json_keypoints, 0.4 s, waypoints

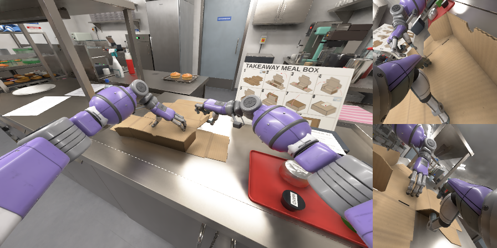R 693 54 950, 29 45 -84, 25 82 52, 29, tips 16 16 107, 16 77 107, 6 44 74, -10 40 66. L 640 208 899, 18 -1 -98, -3 100 -2, 96, tips 15 32 111, 21 -124 112, 4 -124 113, -13 -125 110. Base. Head 13 36. Camera 187 18 1271, 80 18 -58, 22 -98 0
{"right": {"points": [658.1, 0.1, 1051.0, 687.1, 34.2, 937.0, 699.1, 74.3, 962.6], "thumb": [16.0, 16.5, 107.0], "index": [16.0, 77.5, 107.4], "middle": [6.4, 43.5, 73.9], "ring": [-9.8, 40.5, 66.2]}, "left": {"points": [618.8, 210.0, 1016.9, 638.4, 266.3, 897.7, 642.2, 150.3, 900.1], "thumb": [15.0, 31.8, 110.8], "index": [21.1, -123.7, 112.3], "middle": [4.2, -124.1, 113.3], "ring": [-12.7, -125.2, 110.0]}, "base": [0.0, 0.0, 0.000], "head": [0.219, 0.620]}

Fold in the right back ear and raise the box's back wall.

{"right": {"points": [652.8, 67.3, 1059.9, 695.0, 70.1, 945.1, 706.8, 113.7, 960.4], "thumb": [16.0, 17.5, 106.0], "index": [15.9, 77.5, 107.3], "middle": [6.4, 43.7, 73.5], "ring": [-9.8, 40.5, 66.3]}, "left": {"points": [619.4, 212.0, 1005.7, 637.8, 267.2, 885.8, 641.4, 151.3, 889.1], "thumb": [17.0, 26.8, 113.7], "index": [21.7, -122.8, 113.0], "middle": [4.0, -122.0, 115.0], "ring": [-12.7, -125.8, 109.3]}}
